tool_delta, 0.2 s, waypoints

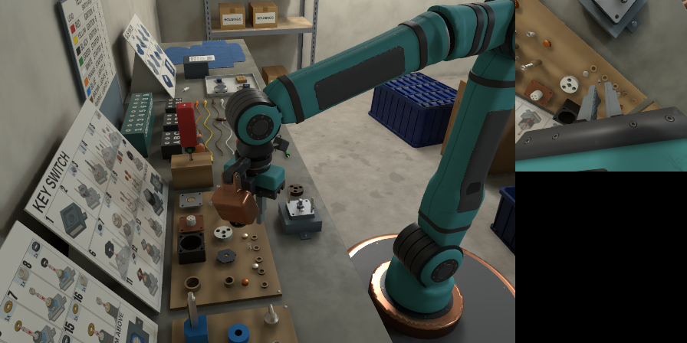R -11 513 633, 1 100 1, 89 0 -46, 14. Camera 596, -1 54 84, 100 1 0

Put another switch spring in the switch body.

R485491538501499501500
